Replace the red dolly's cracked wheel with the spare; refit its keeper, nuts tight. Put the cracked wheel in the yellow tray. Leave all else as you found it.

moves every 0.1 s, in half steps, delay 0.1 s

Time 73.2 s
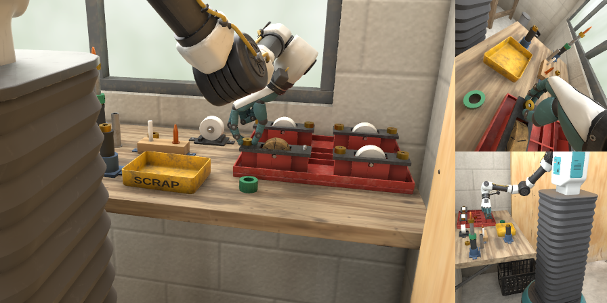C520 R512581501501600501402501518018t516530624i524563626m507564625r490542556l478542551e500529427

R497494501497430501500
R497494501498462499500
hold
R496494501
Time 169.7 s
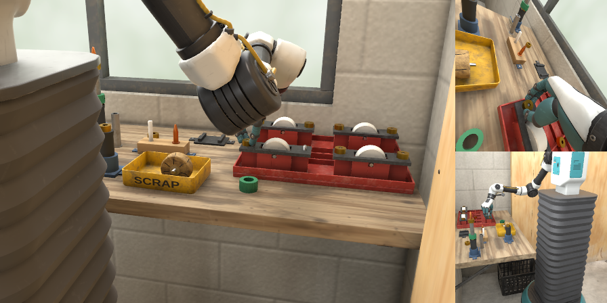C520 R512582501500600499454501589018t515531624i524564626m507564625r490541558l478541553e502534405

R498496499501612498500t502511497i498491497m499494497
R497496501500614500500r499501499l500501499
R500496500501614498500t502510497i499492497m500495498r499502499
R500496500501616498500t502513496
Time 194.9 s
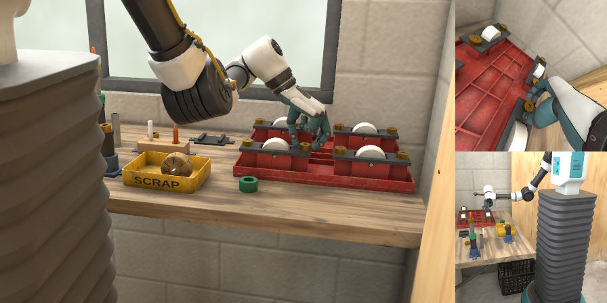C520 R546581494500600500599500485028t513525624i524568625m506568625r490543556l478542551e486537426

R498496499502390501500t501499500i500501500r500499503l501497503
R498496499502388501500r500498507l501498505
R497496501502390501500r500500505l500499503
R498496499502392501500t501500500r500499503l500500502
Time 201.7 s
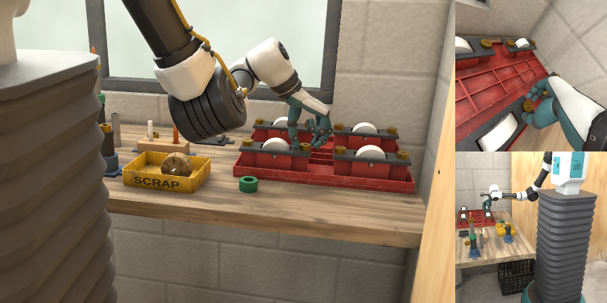C520 R546581493500600499595500532031t515524624i524570626m506570626r490540563l478539557e491539412

R497496501502390501500r500500502l500500502
R498496499502392501500r500500502
R498496499501400503500r500500502
R500496500501408503500
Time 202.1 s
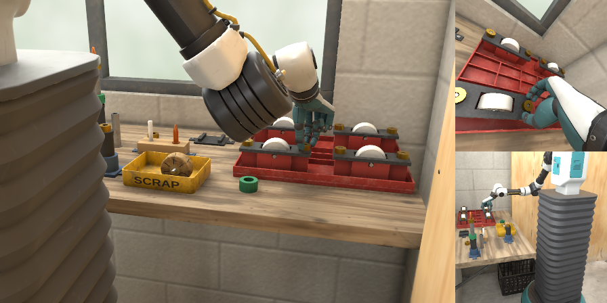C520 R545581493501600499548500588031t515524624i524570626m506570626r490540565l478539559e505533397

R499496502501416503500
R500496500500418500500
R500496500500422500500
R502496501500420500500
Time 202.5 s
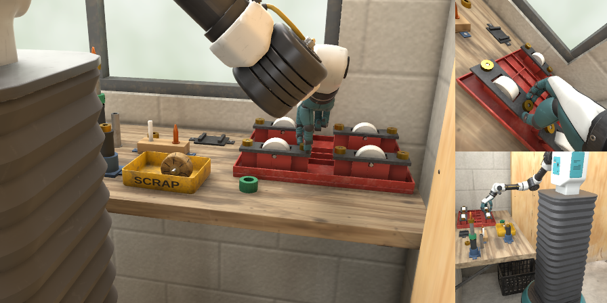C520 R545581493501600500494500600031t515524624i524570626m506570626r490540566l478539559e515523396

R500498500499416502500
R499498502499412502500
R497498501502416501500
R495498502502424501500
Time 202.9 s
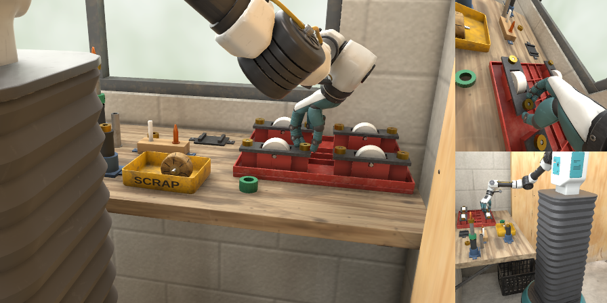C520 R546581493500600499441501581031t515524624i524570626m506570626r490540566l478539559e517520409

R494498500500450500500
R494496500500476500500
hold
hold
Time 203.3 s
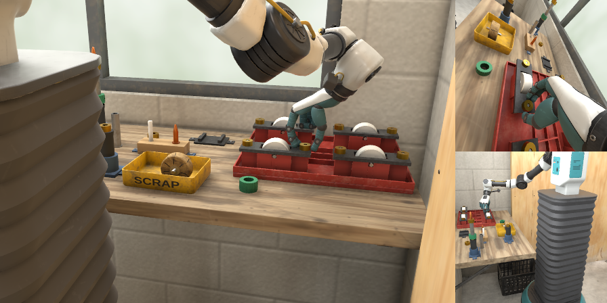C520 R545582494500600500420500560031t515524624i524570626m506570625r490540566l478539559e514517424

hold
R497496497498502499500t500505500i500494500m500495500
hold
Rt500505500i500494500m500494500
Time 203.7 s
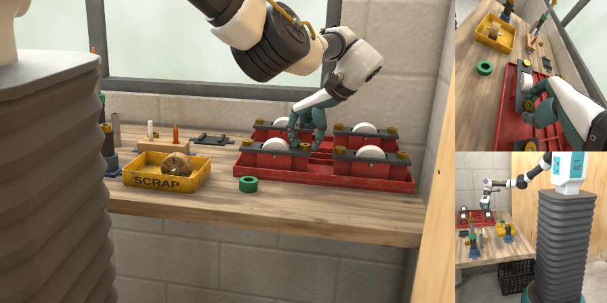C520 R546582494500600500421500561030t515524625i524569626m506569626r490540566l478539559e514517424

R499496497500502500500t500505500i500494500m500494500
Rt500500499i500494500m500494500
Rt500501499i500498499m500499499
R498496495501506498500t500507498i499496498m500497498r500500499
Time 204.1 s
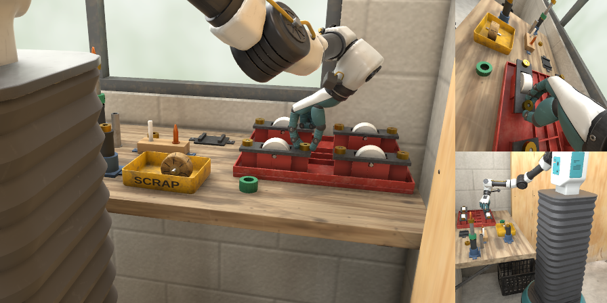C520 R545582494500600500421500562020t515527625i524563626m507562626r490540566l478539559e514517424

R499496496501516498500t501513497i499494497m500496497r500500497l501501498
R499496496500534500500t501516496i498492497m499493497
R499496497500552500500r500500497l501501497
R499496497501570498500r500500497
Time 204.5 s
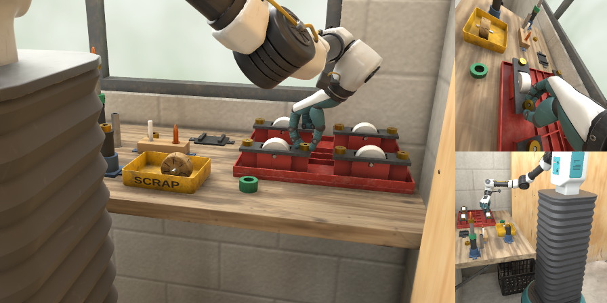C520 R546582494500600500428500569018t515530624i524563625m507563625r490540564l479539558e515519419

R499496497501582498500t502513497i498491498l500500498
R499496497500586500500r500500497l500500498
R498496499502584501500l500500498
R498496499503582499500
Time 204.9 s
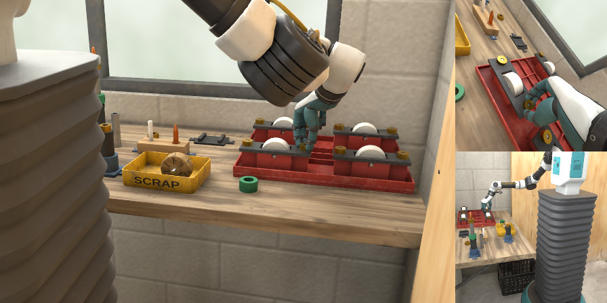C520 R545582493500600499477501597018t514530624i524564626m506563625r490540560l479540555e517521402

R498496499501584498500r500501497l500501498
R498496499500586500500
R498496499500592500500
R498496499501600498500t502513496r500501498l500501498
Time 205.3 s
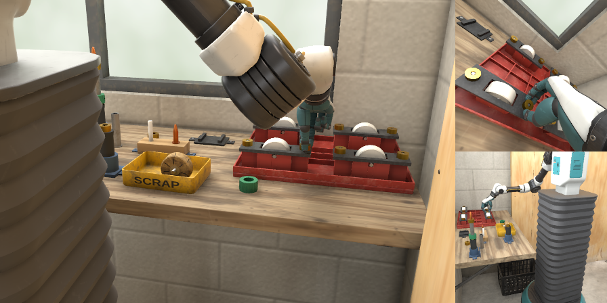C520 R545582493500600500526500597018t515530624i524564626m506563625r490541558l478541553e512527395

R500496500499608497500
R500496500499614497500
R500496500499614497500r499501499
R500496500499612497500
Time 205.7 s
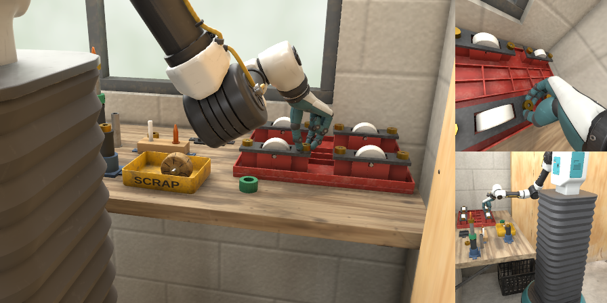C520 R545582493499600500582501557018t515530624i524563626m506562625r490542556l478542551e498537403

R500496500498612499500
R500496500498612499500
R500496500498612499500
R498496499499612497500
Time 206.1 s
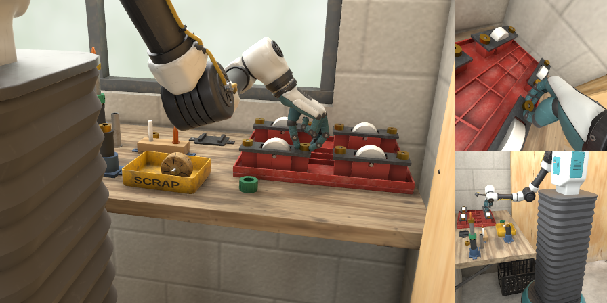C520 R545582493499600500597501477018t514529624i523562626m506562625r490542555l478542551e487538423

R498496499499604497500
R499496497501592498500
R499494497500568500500
R499494497500538500500
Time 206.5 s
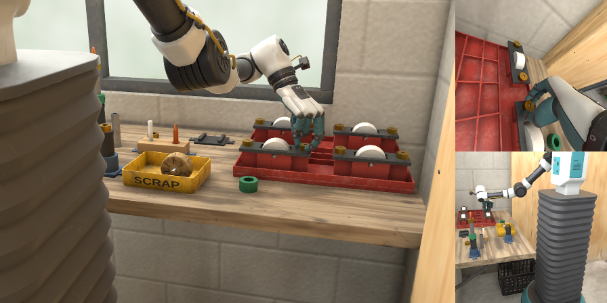C520 R545582494500600500562500422018t513529624i523562626m506562625r490542555l478542551e486528443

hold
hold
hold
hold
Rt505515496r500501500
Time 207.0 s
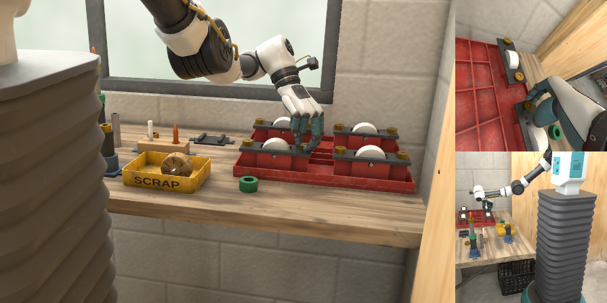C520 R545582493500600500554500416018t513529624i523562626m506562625r490542555l478542551e486523448

R501494498
hold
hold
R501492498500496500500t503512497i499494498m500496499
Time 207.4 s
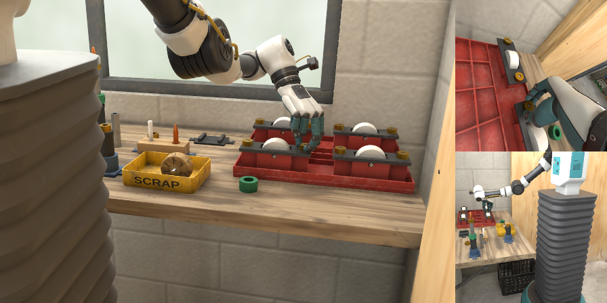C520 R545582493500600500554500416018t514529624i523562626m506562625r490543556l478542551e487523448

R501492498500488500500t501504499i500498499m500498499
R501492498500462500500t500499500i500501500m500501500
R501490498501436498500t500497500i500503500m500503500
R499492497503410499500t500496500i500505500m500505500
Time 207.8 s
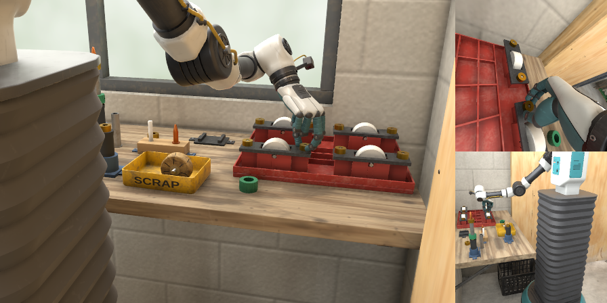C520 R546581494500600499566500425021t514527625i524563625m505563625r490543556l478542551e486526446

R497494497500396500500t500495500i500507500m500507500r500499502l500499501
R497496497500390500500t501496500i500505500m501505500r500498506l501498505
R498496499500388500500t501499500r500498504l500499504
R498496499500390500500t501501500r500499507l500499503
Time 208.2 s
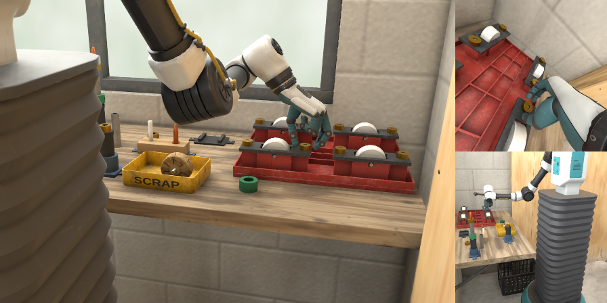C520 R546581493500600500599500484033t514522625i523570626m506570625r490541559l478540554e487537426

R498496499500388500500r500499505l501498503
R496496499502390501500r500499505
R496496499502390501500r500500502l501499503
R498498499501390503500r500500501
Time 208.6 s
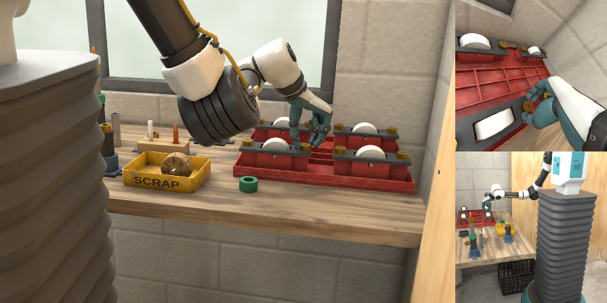C520 R546581493501600499583500555032t515523625i523570626m506570625r490540565l479538557e496538406

R498498499499394502500
R500496500501402503500l500501501
R500496500502412501500
R500496500502418501500
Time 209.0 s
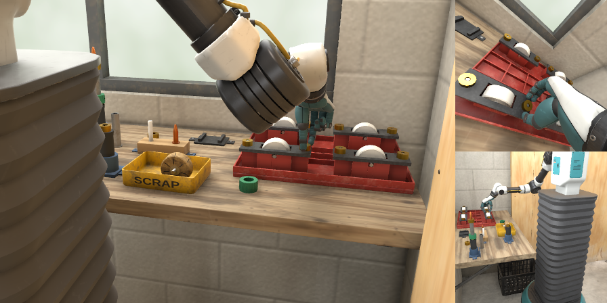C520 R545580493501600499529500596031t515523625i523570626m506570625r490540566l479539559e510529395

R500498500499420502500
R500498500499420502500
R500498500499418502500
R500498500500414500500
